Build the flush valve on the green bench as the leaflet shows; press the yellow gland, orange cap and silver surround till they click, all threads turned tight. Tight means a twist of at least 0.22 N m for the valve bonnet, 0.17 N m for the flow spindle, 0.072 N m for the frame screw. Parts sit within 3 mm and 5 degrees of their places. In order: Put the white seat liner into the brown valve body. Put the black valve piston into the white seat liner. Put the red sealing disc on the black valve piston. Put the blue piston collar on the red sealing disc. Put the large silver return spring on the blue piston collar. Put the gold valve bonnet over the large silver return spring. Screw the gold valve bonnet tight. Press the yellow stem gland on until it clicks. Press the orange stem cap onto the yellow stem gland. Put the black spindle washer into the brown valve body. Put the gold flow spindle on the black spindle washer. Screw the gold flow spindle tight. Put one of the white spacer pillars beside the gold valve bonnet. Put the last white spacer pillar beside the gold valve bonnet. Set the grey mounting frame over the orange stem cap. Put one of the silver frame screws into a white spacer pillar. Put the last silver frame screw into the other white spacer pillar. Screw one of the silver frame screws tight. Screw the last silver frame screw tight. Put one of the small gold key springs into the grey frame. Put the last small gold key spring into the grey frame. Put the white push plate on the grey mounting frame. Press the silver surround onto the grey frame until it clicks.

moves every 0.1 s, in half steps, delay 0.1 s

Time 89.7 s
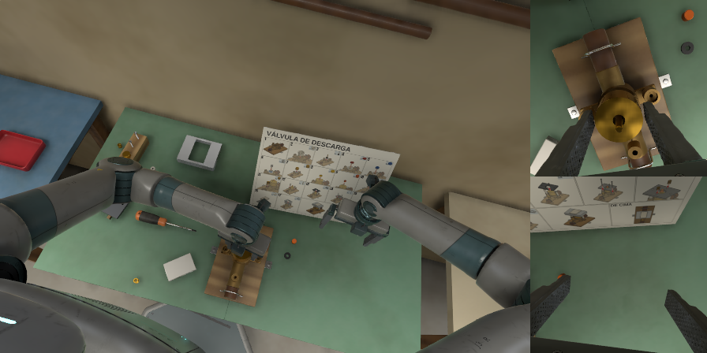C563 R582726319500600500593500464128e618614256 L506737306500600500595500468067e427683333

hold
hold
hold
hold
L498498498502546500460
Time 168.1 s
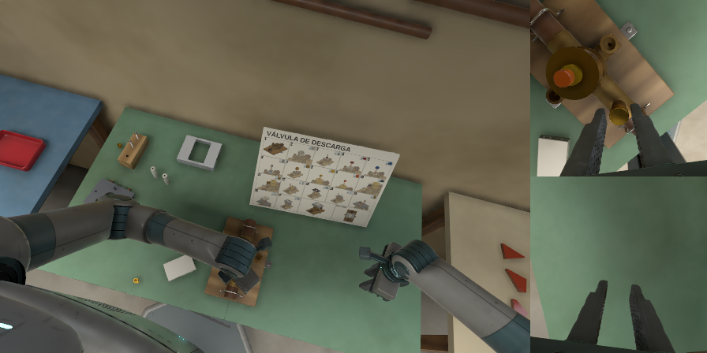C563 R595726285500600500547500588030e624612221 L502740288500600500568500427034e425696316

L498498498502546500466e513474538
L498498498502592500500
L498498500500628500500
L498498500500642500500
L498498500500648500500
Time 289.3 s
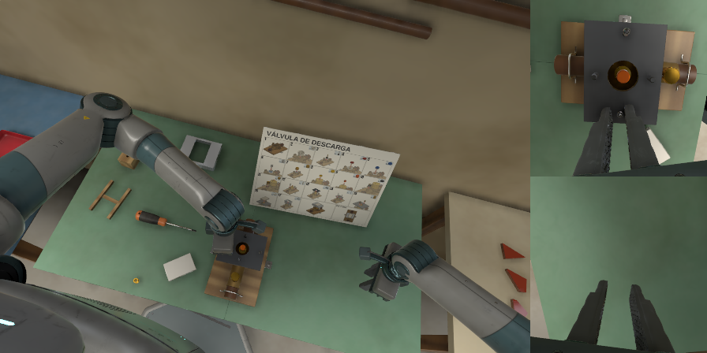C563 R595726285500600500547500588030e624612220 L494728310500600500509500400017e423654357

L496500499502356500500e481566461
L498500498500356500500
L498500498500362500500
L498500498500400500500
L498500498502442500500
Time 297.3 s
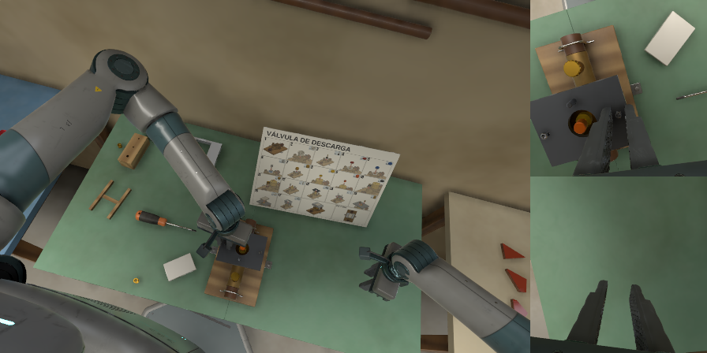C563 R595726285500600500547500588030e624612220 L494728309499600498404500526018e436629363

L496498499502358500500e469558491
L496500499502358502500
L496500501502358502500
L498500500502366502500
L498498498502402500500
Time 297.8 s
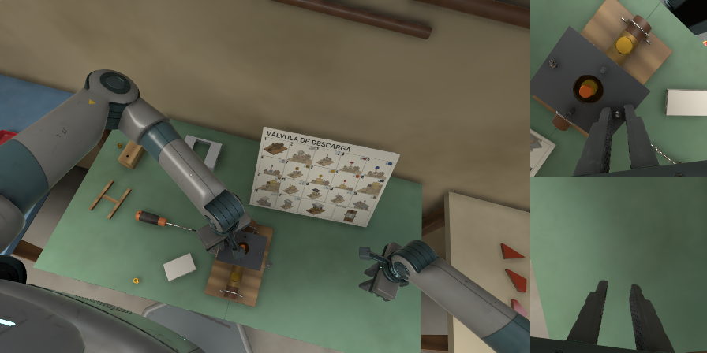C563 R595726285500600500547500588030e624613220 L494728309500600499424499435018e429641361

L498498498502444500500
hold
hold
hold
hold
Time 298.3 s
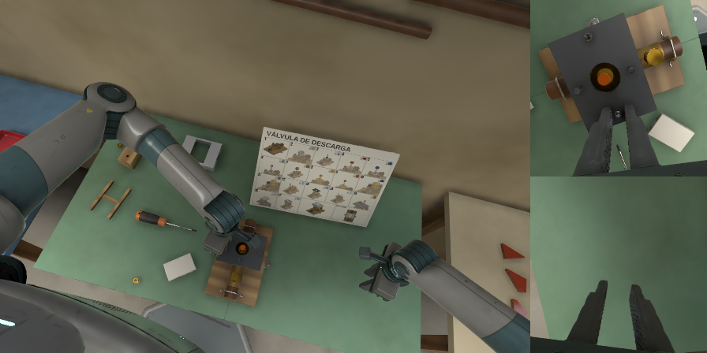C563 R595726285500600500547500588030e624613220 L494728309500600500459500409018e427647360

L498498500500522500483
L498498500500542500500
L498498498500560500500
L498498498500566500500
L498498498500568500500
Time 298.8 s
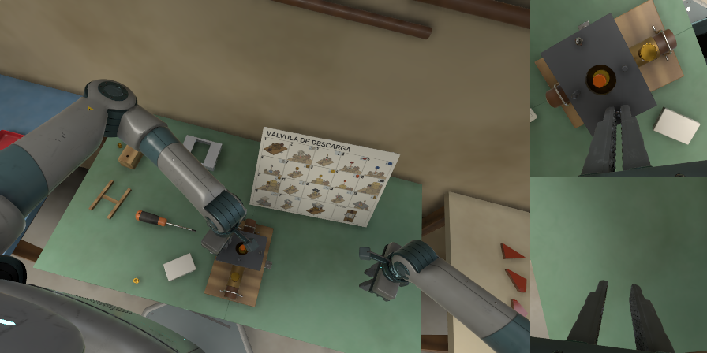C563 R595726285500600500547500588030e624613220 L494728310500600500444500417008e428644360

L498498498500486500500
hold
hold
hold
hold
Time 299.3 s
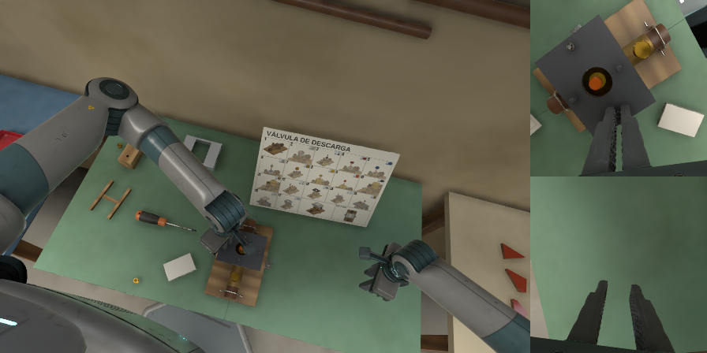C563 R595726285500600500547500588030e624613220 L494728310499600500439500420007e428644360

L498498498500508500500
L498498498500522500500
L498498498500532500500
L498498498500536500500
L498498498500526500500
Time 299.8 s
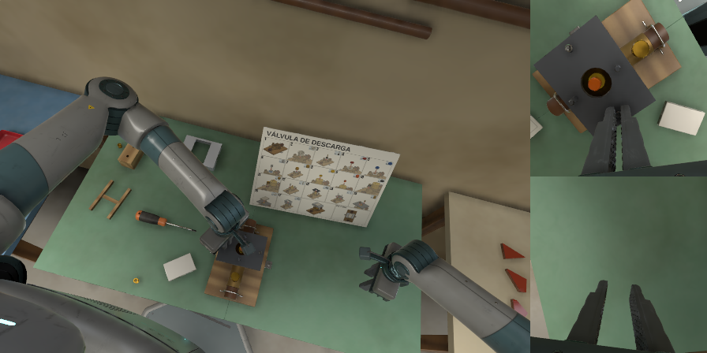C563 R595726285500600500547500588030e624613220 L494728310499600500434500425008e429643360

hold
hold
hold
hold
L498498498500514498500
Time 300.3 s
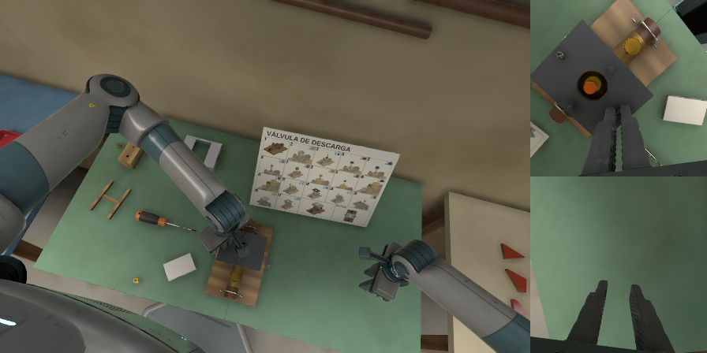C563 R595726285500600500547500588030e624613220 L494728310499600500426499432008e429642361

L498498498500524498500
L498498498500534500500
L498498498500534500500
L498498498500526500500
hold
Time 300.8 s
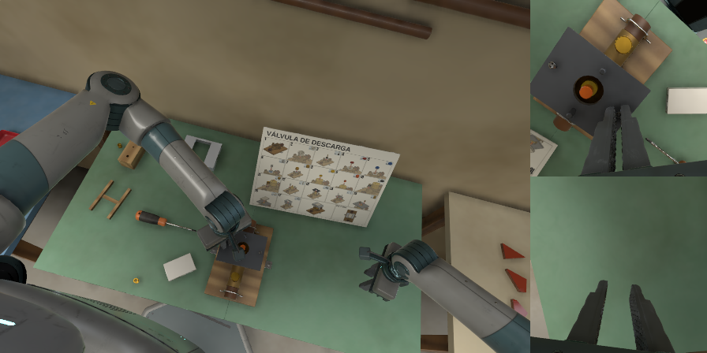C563 R595726285500600500547500588030e624613220 L494728309500600500416500446008e430640361

hold
hold
hold
L496498499502512500500
L496498499502524500500
L498498498500534500500
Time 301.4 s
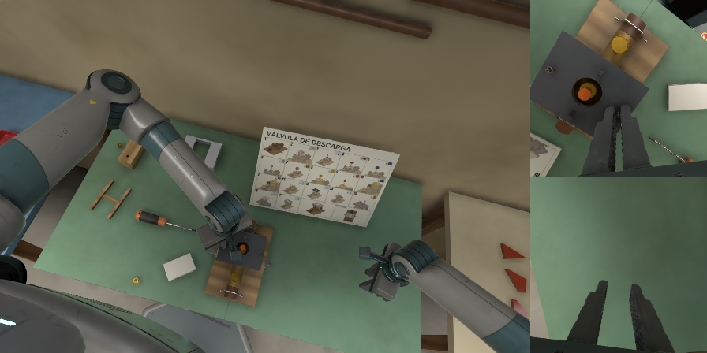C563 R595726285500600500547500588030e624613220 L494728309500600500413500450008e431639362

L498498498500536500500
L498498498500526500500
hold
L498498498500506500500
hold
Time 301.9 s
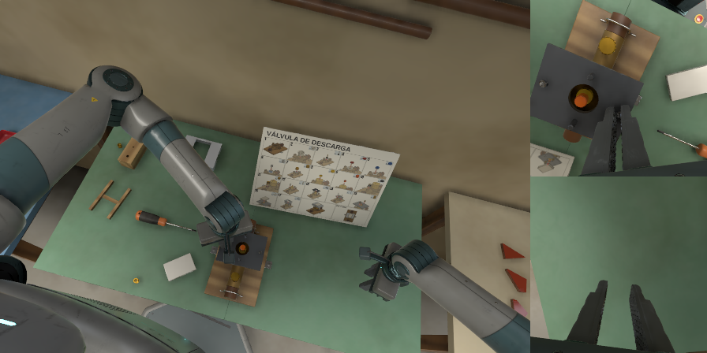C563 R595726285500600500547500588030e624613220 L494728309500600500405500468008e432637362

hold
hold
L498498498500512500500e505488503
L498498498500524500500
L498498498500534500500
L498498498500534500500
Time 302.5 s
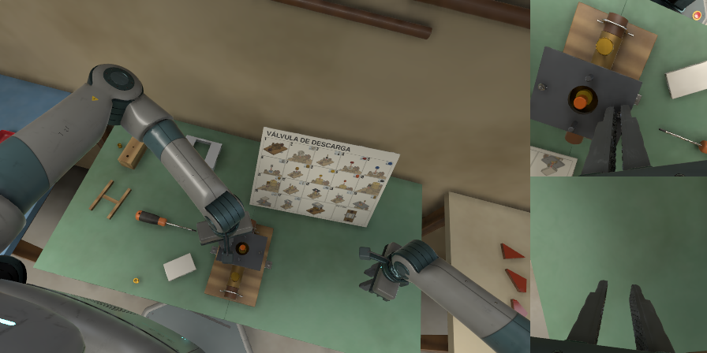C563 R595726285500600500547500588030e624613220 L494728309500600500404500473008e433636362

L498498500500526500500
hold
hold
hold
hold
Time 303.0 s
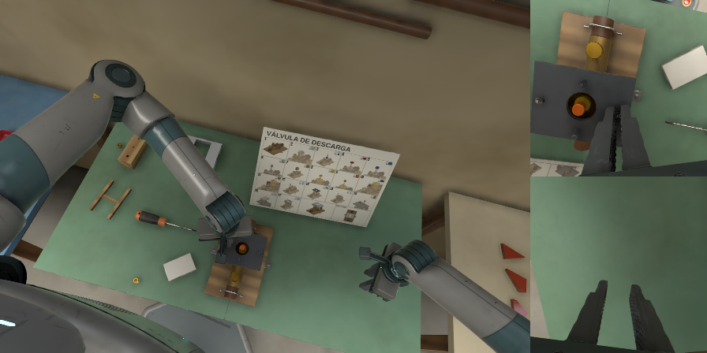C563 R595726285500600500547500588030e624613220 L494728309499600500401499489007e434633362

L496498501500500500511
hold
hold
hold
L497496497
L499480496500500498500
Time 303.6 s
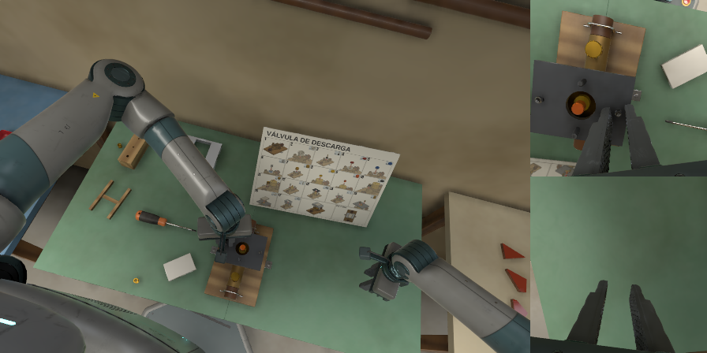C563 R595726285500600500547500588030e624613220 L494728310499600500401499489018e434633363

L505460495
L529446491500496498500
L556444485500490500500
L585462478500486500500
L603482474500484500500
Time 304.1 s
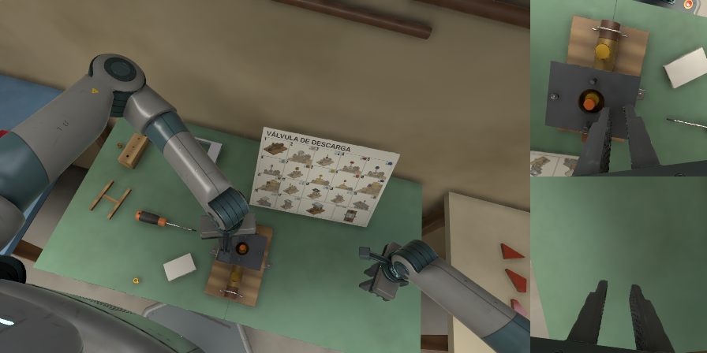C563 R595726285500600500547500588030e624613220 L498721309500600500401500487018e437629363

L605504474500484500500
L593518477500484500500
L566532483
L539536489
L515530494
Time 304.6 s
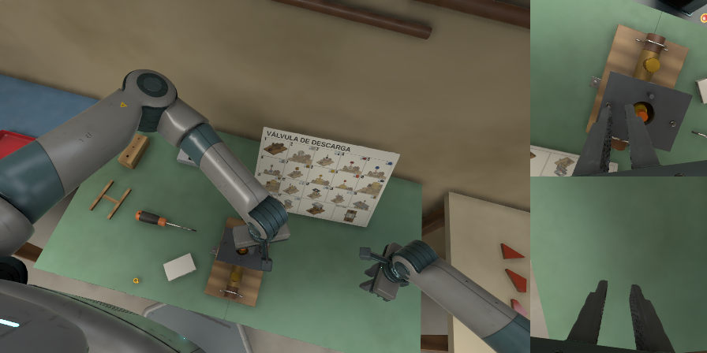C563 R595726285500600500547500588030e624613220 L517722304499600499403499477018e453632355

L503516497502498498500
hold
hold
hold
L498506498500502500500
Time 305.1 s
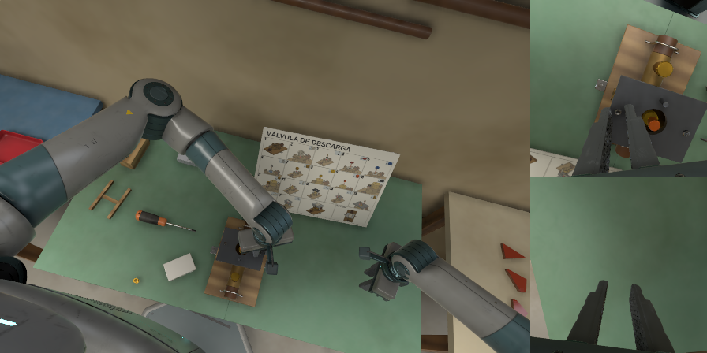C563 R595726285500600500547500588030e624613220 L519725304500600500403500475018e454635354

L498514498e503502497
L498514498
hold
hold
hold
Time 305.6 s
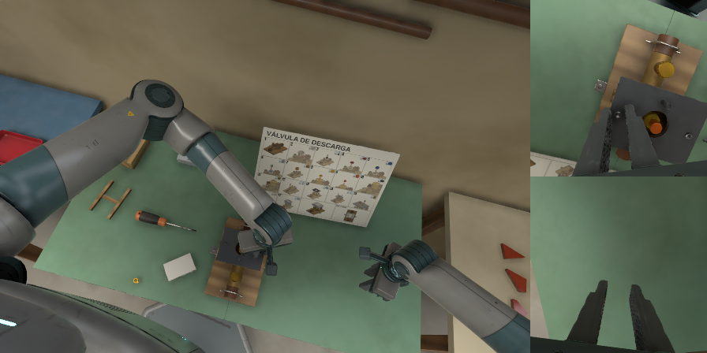C563 R595726285500600500547500588030e624612220 L519728304500600500403500476018e455635353

hold
L498498498500460498500
L498498498500416500500
L498498498500382500500
L498498498500370500500
L498498498500366500500
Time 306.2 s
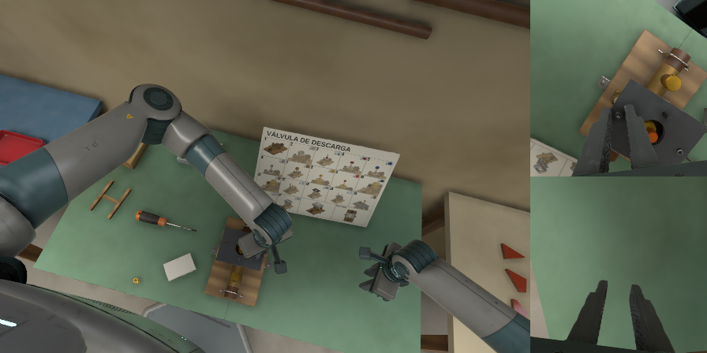C563 R595726285500600500547500588030e624612220 L519728303500600500416500445018e453639353

L498498498500364500500e483550488
L498498498500362500500
L496498499502362500500
L496498499502362500500
L496500499502362500500
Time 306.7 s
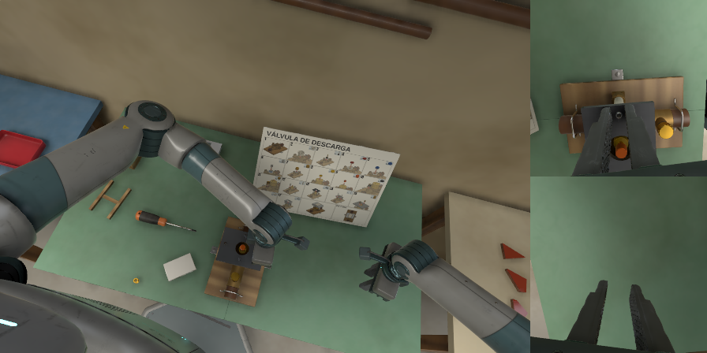C563 R595726285500600500547500588030e624613220 L519727303500600500495500400018e449650350

L498500498500364500500e485556473
L498498498500364500500
L498498500500364500500
L498498498500362500500
L498500498500362500500e487560462
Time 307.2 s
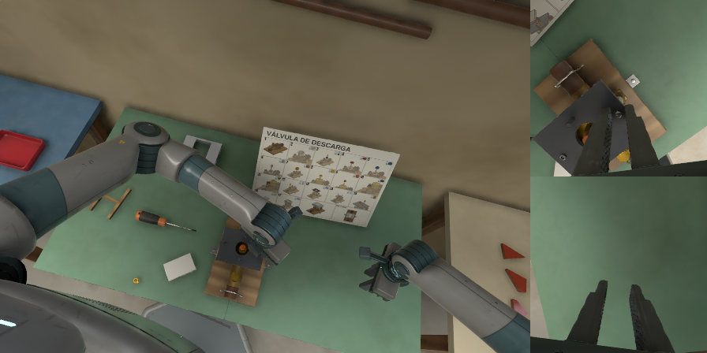C563 R595726285500600500547500588030e624613220 L519727303500600500578500437018e445661345

L498500498502362500500
L496498499502364500500
L498498498502370500500
L496498499500406500500
L498498498500446500500
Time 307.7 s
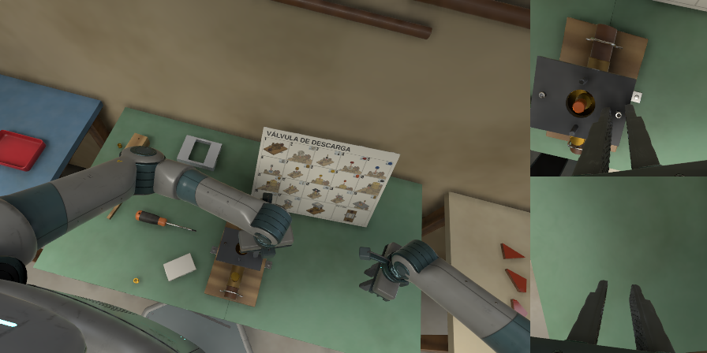C563 R595726285500600500547500588030e624613220 L519727304500600500597500526018e442674336

hold
hold
hold
hold
L498500498500546500482e507472523
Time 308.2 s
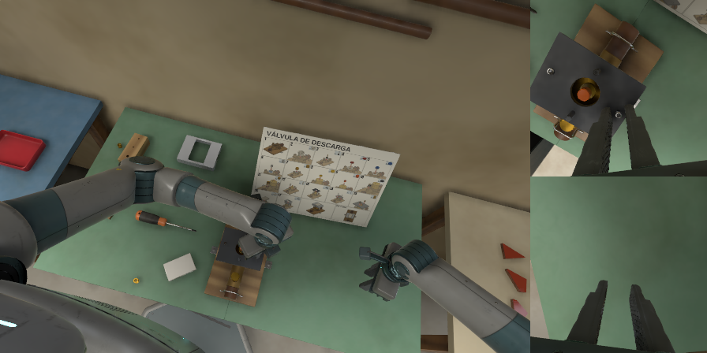C563 R595726285500600500547500588030e624613220 L519727304500600500588500548018e442677333

L498500498500590500500
L496498501500628500500
L496498501500642500500e516430552
L496498501500648500500
L498498500500648500500
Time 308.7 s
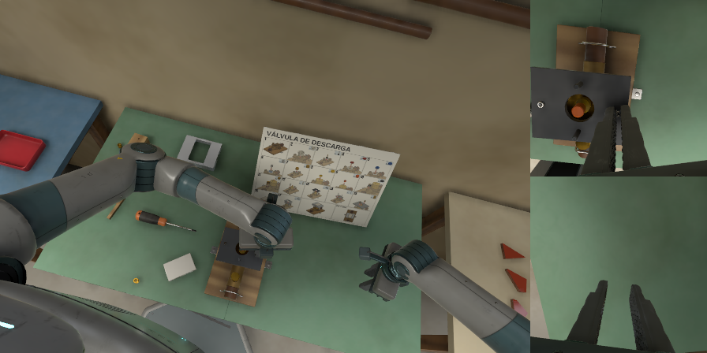C563 R595726285500600500547500588030e624613220 L519727303500600500600500493008e443669340

L498498500500650500500
L498498500502650500500e521430536
L498498500502650498500
L498498500500650498500
L498498500500650500500
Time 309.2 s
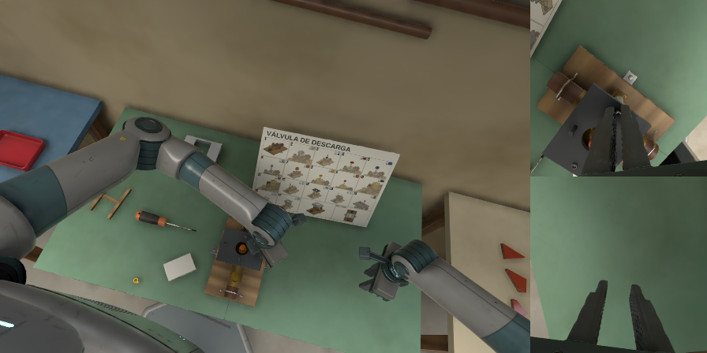C563 R595726285500600500547500588030e624613220 L519727303500600500546500411008e447656348

L500498500500650500500e525434521
L500498500502648500500
L500498498500648498500
L500498498500648498500
L500498498500648498500
